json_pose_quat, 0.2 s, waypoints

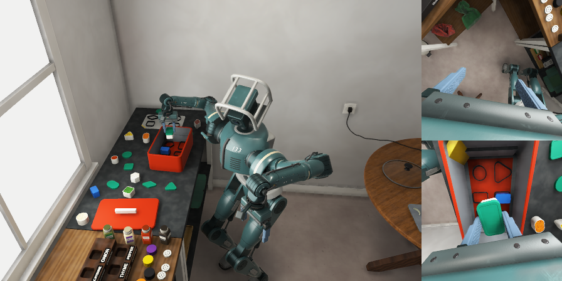R 191 -525 185, 0 1 -100, 85 -53 -1, 45. L 345 468 368, 0 0 -100, 0 -100 0, 110. Base. Camera 910 1089 1351, -43 -69 -58, -84 55 -2
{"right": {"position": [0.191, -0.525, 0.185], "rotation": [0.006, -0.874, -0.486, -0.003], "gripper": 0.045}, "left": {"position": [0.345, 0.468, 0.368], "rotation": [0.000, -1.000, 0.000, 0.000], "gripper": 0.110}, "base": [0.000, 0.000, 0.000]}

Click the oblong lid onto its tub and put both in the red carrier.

{"right": {"position": [0.191, -0.525, 0.186], "gripper": 0.035}, "base": [0.000, 0.000, -0.019]}
